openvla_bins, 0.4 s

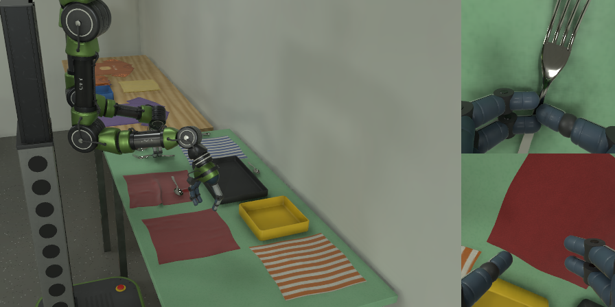R -82 168 1657, -3 91 42, -82 -26 51, 53, tips 0 -35 145, 12 35 146, -12 35 146. L -350 10 2309, -3 90 43, -34 -41 85, 0, tips 0 7 129, 12 -8 131, -12 -4 129. Base. Camera 1014, 3 -90 -43

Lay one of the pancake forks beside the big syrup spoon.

128 128 128 128 128 128 106 128 128 128 128 128 128 128 128 128 128 125 126 128 128 128 0 128 128 128 128 128 128 128 128 128 128 128 128
